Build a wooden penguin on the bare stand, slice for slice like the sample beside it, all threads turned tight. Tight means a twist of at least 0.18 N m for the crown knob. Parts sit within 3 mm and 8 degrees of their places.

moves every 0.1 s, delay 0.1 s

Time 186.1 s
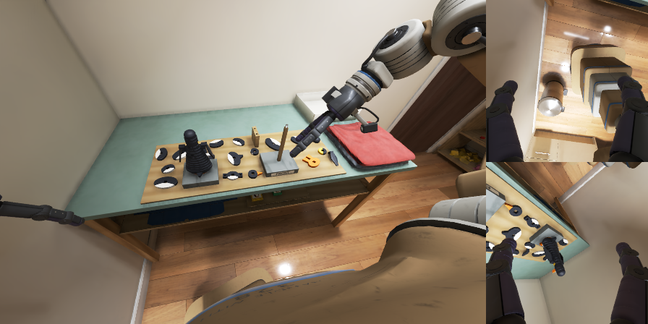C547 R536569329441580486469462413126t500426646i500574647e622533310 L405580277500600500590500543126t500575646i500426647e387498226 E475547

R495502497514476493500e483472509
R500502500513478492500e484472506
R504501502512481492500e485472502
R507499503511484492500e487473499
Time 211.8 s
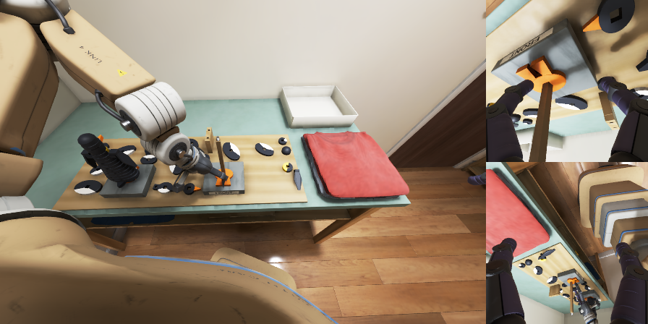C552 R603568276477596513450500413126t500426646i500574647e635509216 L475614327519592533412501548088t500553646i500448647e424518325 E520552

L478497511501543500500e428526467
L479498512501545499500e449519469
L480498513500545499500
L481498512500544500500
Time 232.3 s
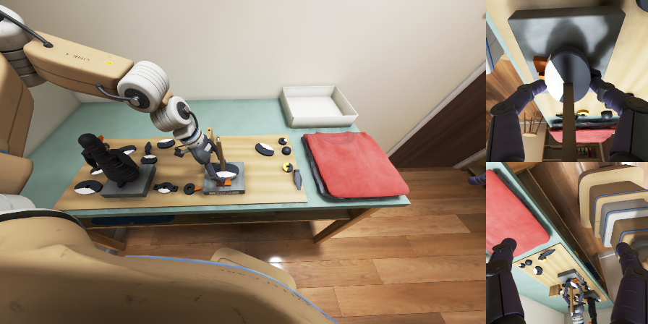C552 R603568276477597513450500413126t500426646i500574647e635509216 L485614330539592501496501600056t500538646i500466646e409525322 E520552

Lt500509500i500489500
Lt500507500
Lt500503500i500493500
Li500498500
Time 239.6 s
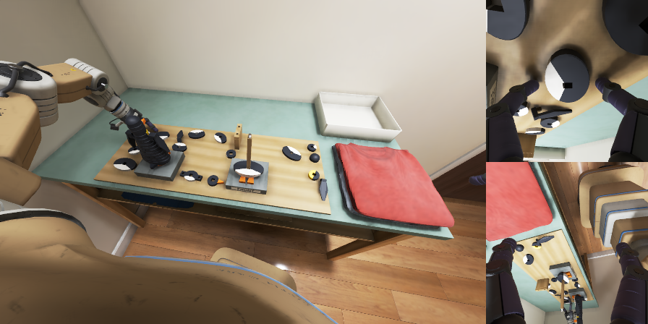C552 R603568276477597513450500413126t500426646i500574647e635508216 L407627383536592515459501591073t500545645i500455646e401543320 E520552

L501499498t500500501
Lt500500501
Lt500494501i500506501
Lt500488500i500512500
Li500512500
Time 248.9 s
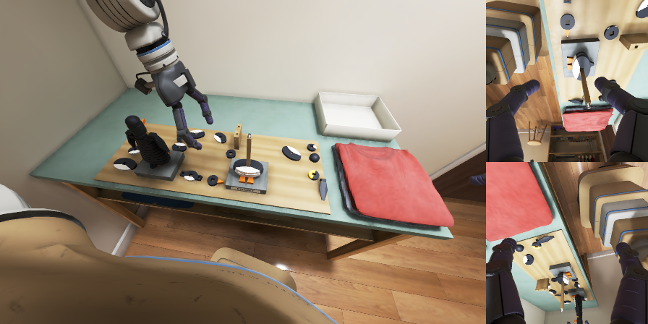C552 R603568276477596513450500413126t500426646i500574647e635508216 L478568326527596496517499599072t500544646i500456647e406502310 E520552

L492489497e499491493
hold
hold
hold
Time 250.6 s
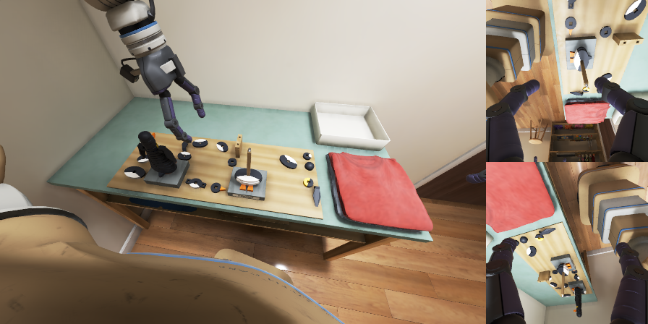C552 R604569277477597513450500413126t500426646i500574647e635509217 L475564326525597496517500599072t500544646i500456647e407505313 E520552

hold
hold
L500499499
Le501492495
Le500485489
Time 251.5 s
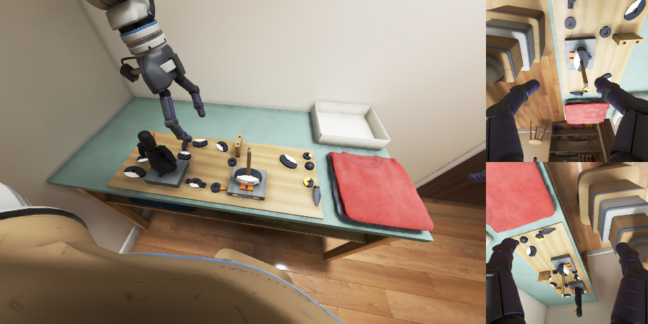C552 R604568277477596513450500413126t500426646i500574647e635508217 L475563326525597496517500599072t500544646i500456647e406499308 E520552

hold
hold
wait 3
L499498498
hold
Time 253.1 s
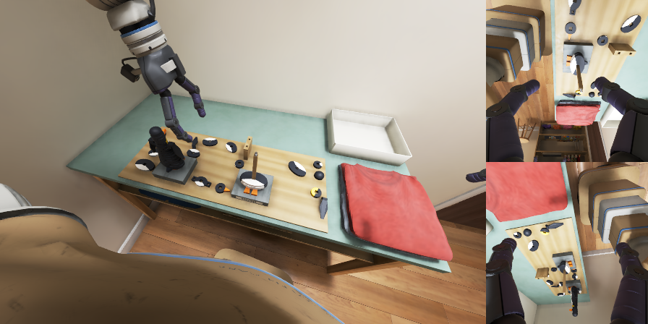C552 R604568278477597513450500413126t500426646i500574647e633508214 L475563326525597496516500599072t500544646i500456647e406499309 E520552

B507493521
hold
hold
hold
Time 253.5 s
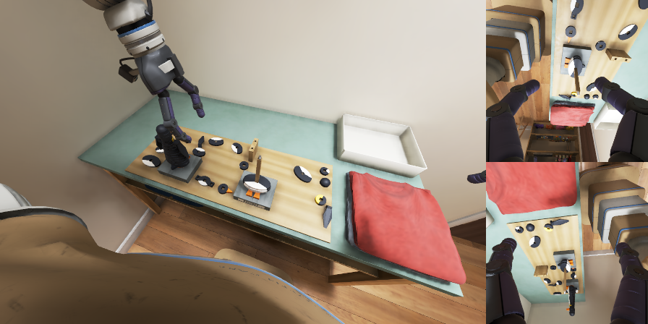C552 R604568277477597513450500413126t500426646i500574647e635508217 L475563325525597496517500599072t500544646i500456647e405499307 E520552

hold
L491503504500498500500t500504500i500496500
L480507508500495499500t500516500i500485500e485506495
L468512514500490499500i500484500e476510491
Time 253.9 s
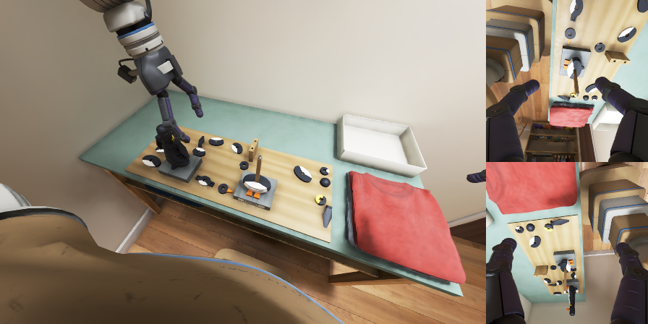C552 R604568277477596513450500413126t500426646i500574647e635508217 L472564327525597496515500599075t500546646i500454647e404499307 E520552

L458517519500486498500e471518491
L452520522500482498500e468526491
L448522524501479498500e467530489
L448521524501477498500
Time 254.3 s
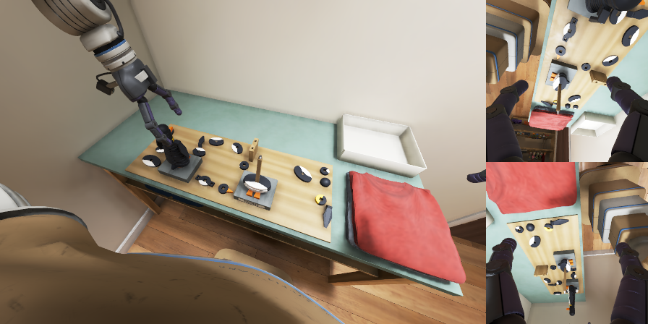C552 R604568277477596513450500413126t500426646i500574647e635508217 L455572336529596502492501600103t500560646i500440647e392507303 E520552

L448521524501476499500
L449522524501475499500
L449522524502474499500
L448522524502474499500
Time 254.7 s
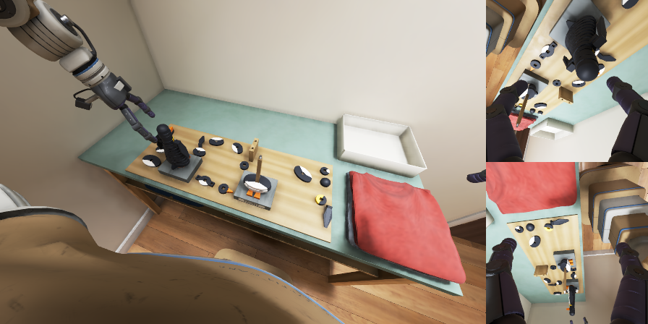C552 R604568277477596513450500413126t500426646i500574647e635508217 L433582347530594513458501591104t500560646i500440647e380521297 E520552

L449523524502474499500
L451528523502475499500
L456532521503476500500
L463542517503477500500
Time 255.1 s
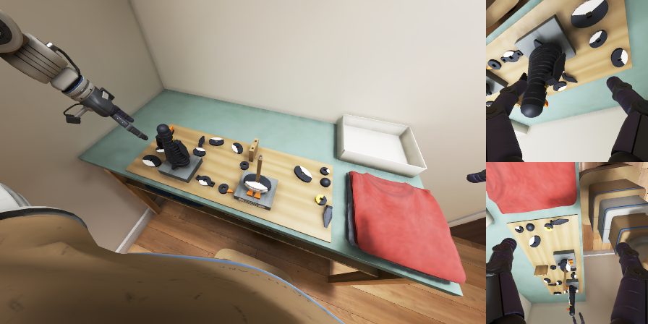C552 R604568277477597513450500413126t500426646i500574647e635508217 L412594357526593524429502570104t500560646i500440647e374533292 E520552

L472550513503479500500
L483555507503483500500
L492555503503487500500
L498550500502492500500
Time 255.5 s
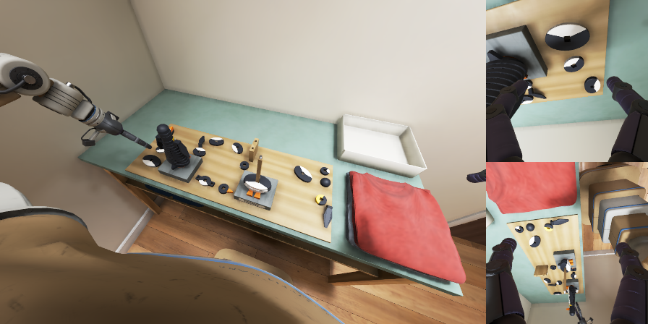C552 R604568277477597513450500413126t500426646i500574647e635508217 L401616362519593533412501548104t500560646i500440647e372541289 E520552

L500539500
L501528499e504502508
Re500501501 L501518499e502505504
L501508499
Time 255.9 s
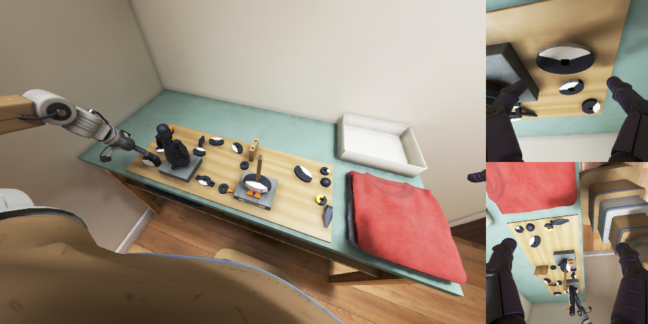C552 R604568277477597513450500413126t500426646i500574647e635508217 L401632362517592534410500544104t500560646i500440647e373542291 E520552

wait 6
L501498499
hold
hold
hold
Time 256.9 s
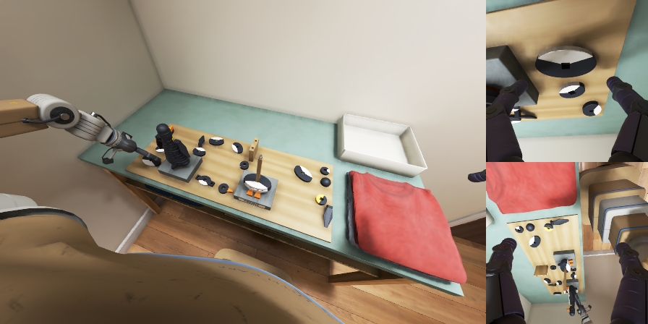C552 R604567277477597513450500413126t500426646i500574647e635508217 L401633362517592535410500544104t500560646i500440647e373543291 E520552

L499506498
L498513497
L499515497
L500513498
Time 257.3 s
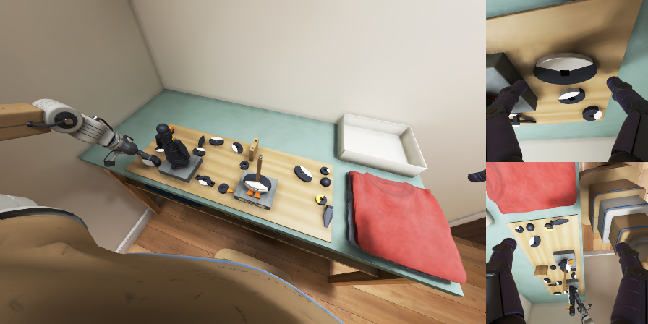C552 R604567277477597513450500413126t500426646i500574647e635508217 L401637362517592535410500544104t500560646i500440647e374543292 E520552

L500510498500500499500e504504504
L500507498e503505503
L501503499
hold
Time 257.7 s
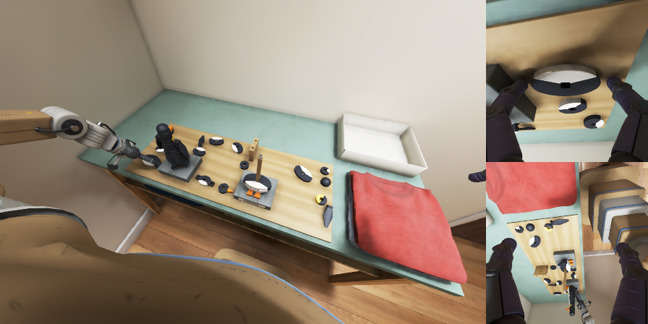C552 R604567277477597513450500413126t500426646i500574647e635508217 L401642361518592535410501544104t500560646i500440647e375544294 E520552

hold
L500499499
L500500499
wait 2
Lt500491500i500512500
hold
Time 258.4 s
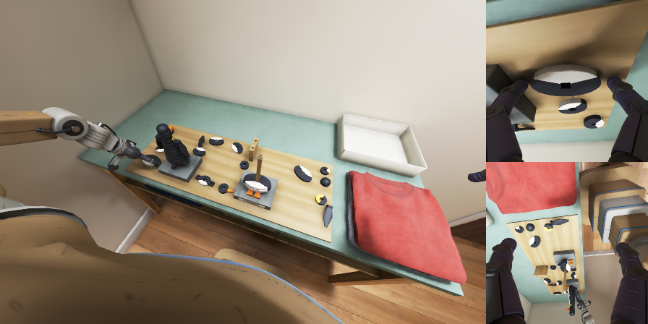C552 R604567277477597513450500413126t500426646i500574647e635508217 L401642362518592535410501544104t500561646i500440647e375544294 E520552

Lt500492500
Lt500496500i500506500
hold
hold
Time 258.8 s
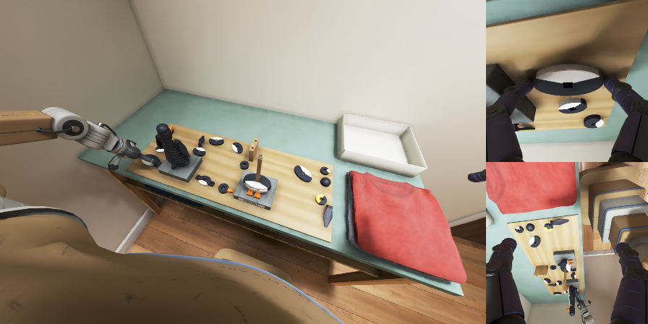C552 R604567277477597513450500413126t500426646i500574647e635508217 L401642362518592535410501544092t500556645i500448646e375544294 E520552

Lt500495501
Lt500494501
hold
Lt500494500
Lt500496500i500502500
Lt500485500i500522499
Lt500471498i500543493
Lt500460494i500556485
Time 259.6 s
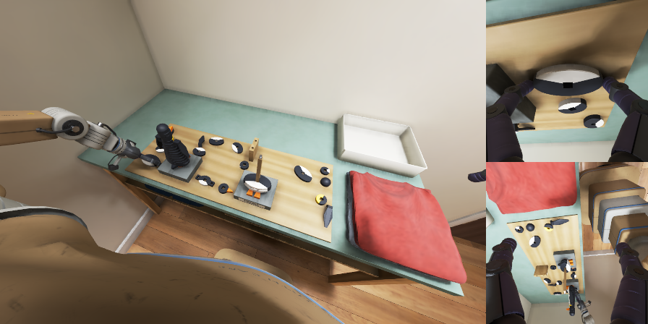C552 R604567277477597513450500413126t500426646i500574647e635508217 L401642362518592535410501544087t500554646i500450646e375544294 E520552

L500494498t500464495i500549488
L500484498t500467496i500543491
L500470499t500474498i500535495
L500458499t500481500i500524498
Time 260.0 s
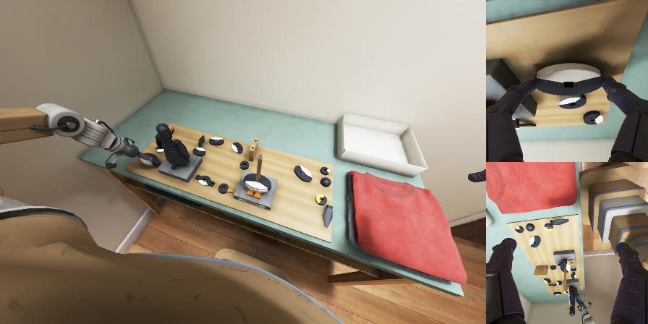C552 R604567277477597513450500413126t500426646i500574647e635508217 L401638361518592535410501544085t500553646i500452646e374544292 E520552

L501448499t500491500i500512500
L501441499t500506501i500486502
L502439501t500514500i500477502
L503449502t500510500i500483501
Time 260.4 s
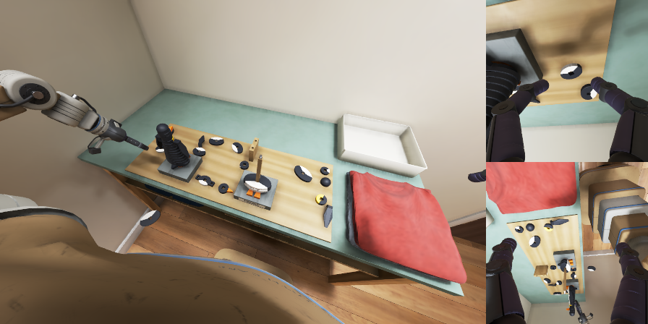C552 R604567277477597513450500413126t500426646i500574647e635508217 L401616362518592535410501544058t500540646i500466646e371543287 E520552

L503474501
hold
L500498499
hold
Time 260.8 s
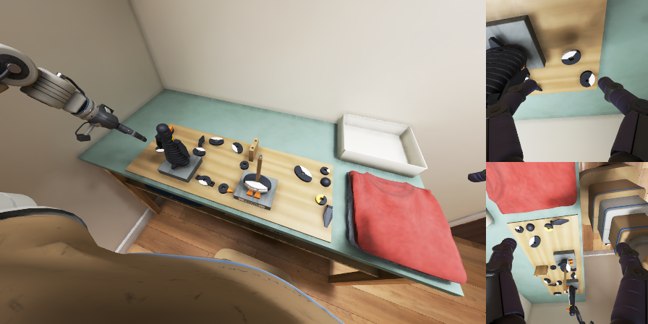C552 R604567277477597513450500413126t500426646i500574647e635508217 L402606362518592535410501544080t500549646i500452647e372541288 E520552

hold
hold
hold
hold
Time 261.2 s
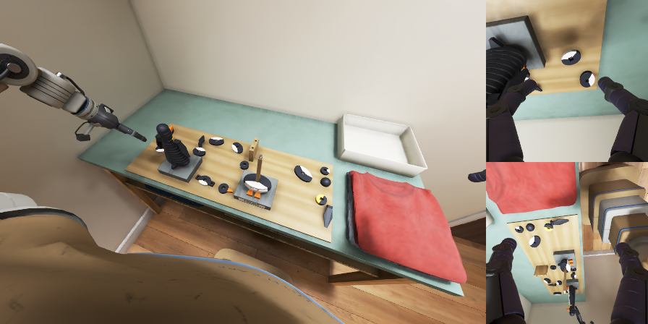C552 R604567277477597513450500413126t500426646i500574647e635508217 L401606362518592535410501544081t500549646i500452647e372541288 E520552

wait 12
L501499499
hold
hold
L500498498
L499499497e499500499
L495503491e496501492
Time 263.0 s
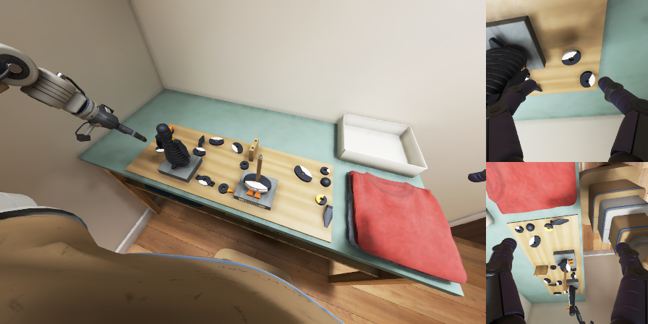C552 R604567277477597513450500413126t500426646i500574647e635508217 L401606362518592535410501544081t500549646i500452647e372541288 E520552

Re500500501 L491508482e495467482
L486513472e495450475
L479517460500500501500e497437470
L472518447500499503500
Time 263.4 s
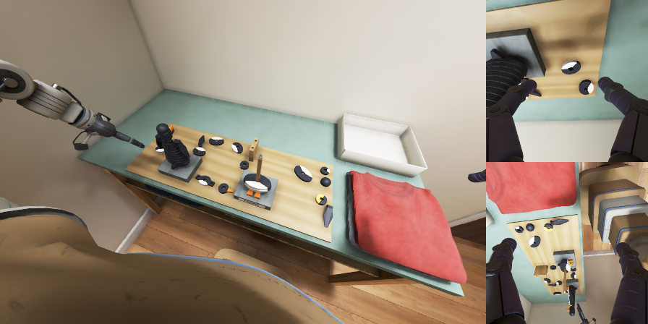C552 R604567277477597513450500413126t500426646i500574647e635508217 L398612357520592535409504540081t500549646i500452647e370541283 E520552

L469521438499496505500
L470524432497490505500
L474526437496482502500
L479530449495476501500
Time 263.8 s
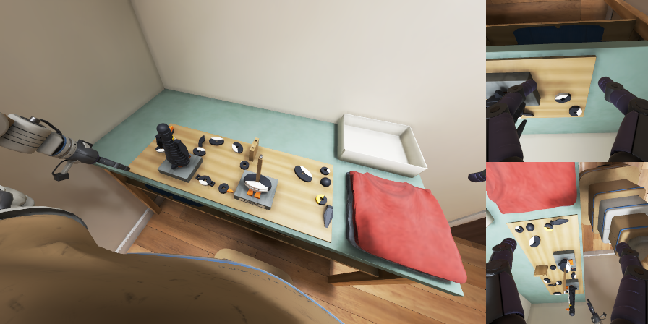C552 R604567277477597513450500413126t500426646i500574647e635508218 L386621335511593534404500529081t500549646i500452647e369521271 E520552

L486534456494474500500
L494538461494473500500
L501542464494472500500
L509545469494472500500
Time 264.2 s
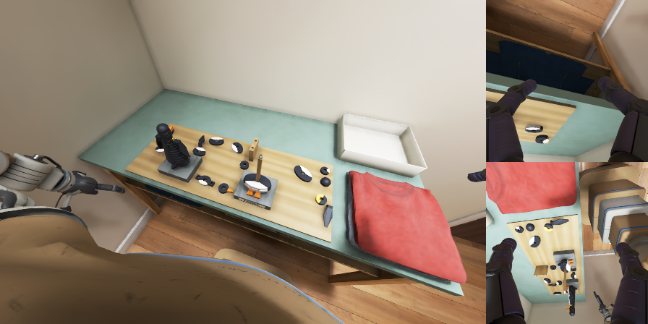C552 R604567278477597513450500413126t500426646i500574647e635508218 L381637317499596529400501490081t500549646i500452647e369521269 E520552

L515546474494471499500
L519546477494470498500
L520547478494470498500
L520546479494471497500
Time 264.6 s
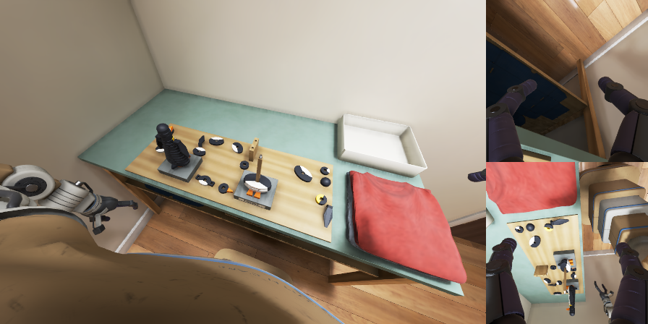C552 R604567277477597513450500413126t500426646i500574647e635508218 L388657306491598517414501449081t500549646i500452647e368537279 E520552

L520546479495472497500
L520546479496473496500
L520546479497474496500
L519545479497476496500
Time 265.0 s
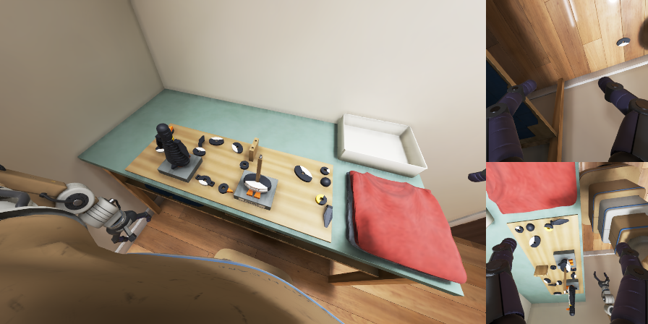C552 R604567277477597513450500413126t500426646i500574647e635508217 L396678297491599507441500419081t500549646i500452647e373556288 E520552

L518544480497478496500e520540506
L516537483498482497500
L513528487500488498500
L510521490500492498500
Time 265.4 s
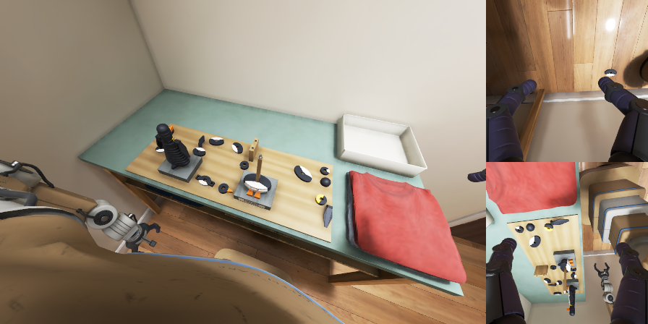C552 R604568277477597513450500413126t500426646i500574647e635508217 L403696290495600501467499405081t500549646i500452647e381573290 E520552

L506514493500495499500
hold
L501501498
hold
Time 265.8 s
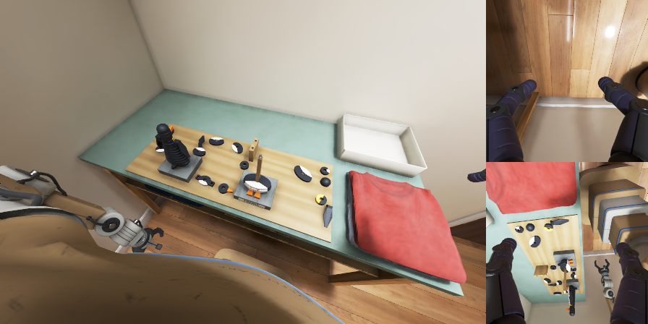C552 R604568277477597513450500413126t500426646i500574647e635508217 L406702288496600501473500404081t500549646i500452647e384580289 E520552

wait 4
L500499500
hold
L500499500
hold
hold
B498501501
B494505503
B489511506
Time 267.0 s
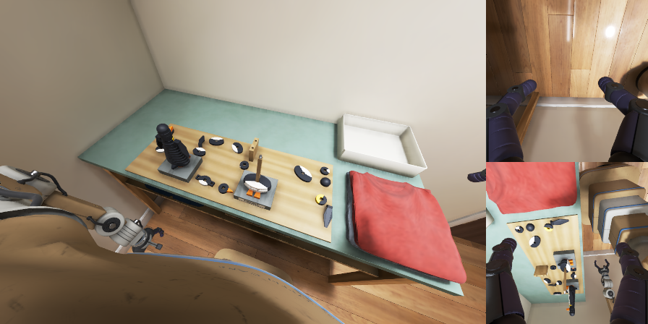C552 R604568277477597513450500413126t500426646i500574647e635508217 L405702288496600501473500404081t500549646i500452647e384580289 E520552

B483516509
B477522512
B472526515
B466530518
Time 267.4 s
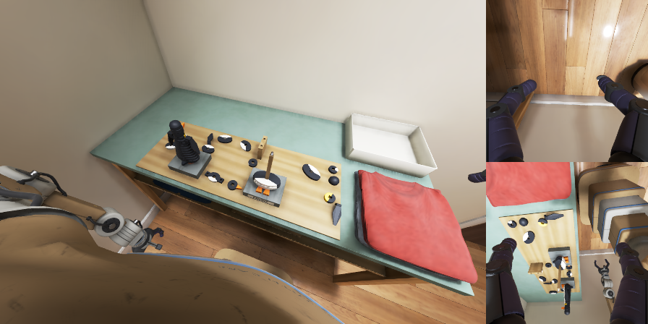C552 R604568277477596513450500413126t500426646i500574647e633508217 L405702287496600501473500404081t500549646i500452647e382580287 E520552

B462533519
B460537521
B456540523
B454541524
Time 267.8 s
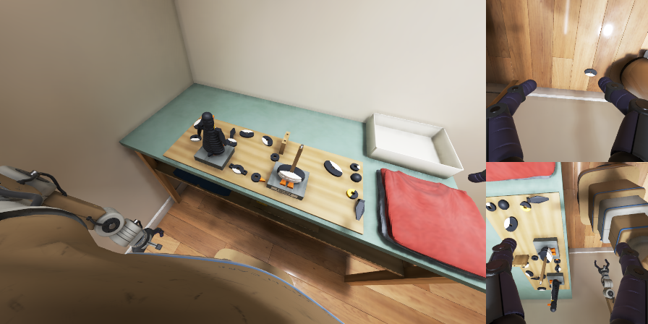C552 R604568277477596513450500413126t500426646i500574647e634508217 L405702288496600501473500404081t500549646i500452647e384580289 E520552

B453543525
B454542524
B453542524
B455540523
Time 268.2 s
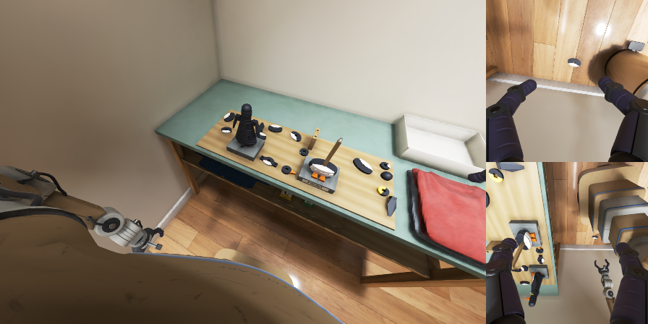C552 R604568277477597513450500413126t500426646i500574647e635508217 L406702288496600501473500404081t500549646i500452647e384580289 E520552

B457538523
B460536521
B464533519
B466531517
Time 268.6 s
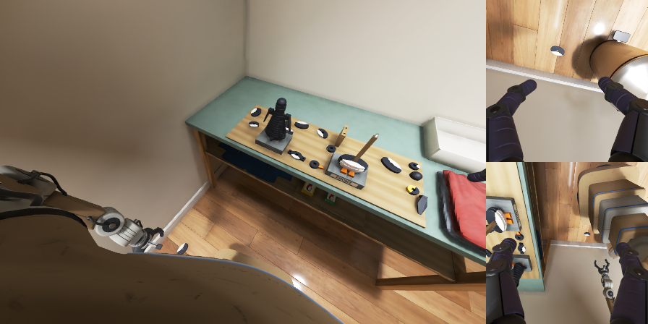C552 R604567278478597513450500413126t500426646i500574647e636508218 L406702288496600501473500404081t500549646i500452647e385580289 E520552

B471526515
B477521512
B483516509
B489510506
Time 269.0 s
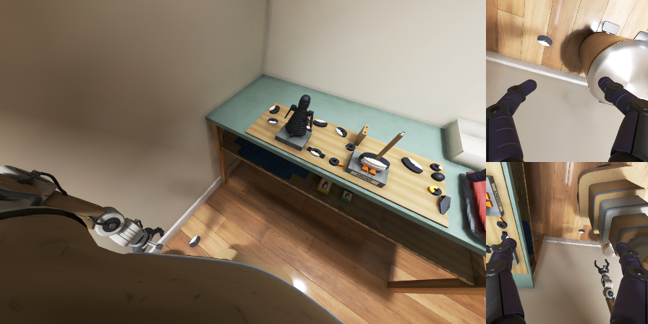C552 R604567278478597513450500413126t500426646i500574647e636508218 L406702288496600501473500404081t500549646i500452647e385580290 E520552

B495505503
hold
hold
hold
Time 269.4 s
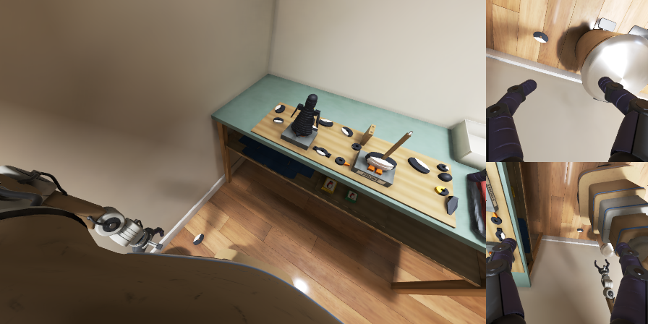C552 R604568278477597513450500413126t500426646i500574647e635508218 L406702288496600501473500404081t500549646i500452647e385580289 E520552

hold
hold
hold
hold
